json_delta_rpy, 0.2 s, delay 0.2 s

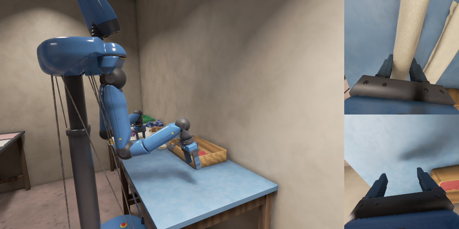R 426 -350 112, 24 0 -97, -6 100 -1, 80. L 305 355 63, 6 0 -100, 100 5 6, 45. Base. Camera -11 -1195 541, 36 92 -17, 93 -37 -4

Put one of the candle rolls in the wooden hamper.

{"left": {"position": {"x": 10.1, "y": -14.2, "z": 12.3}, "rotation": {"roll": -0.1, "pitch": -2.4, "yaw": -0.1}, "grip": 0.45}}
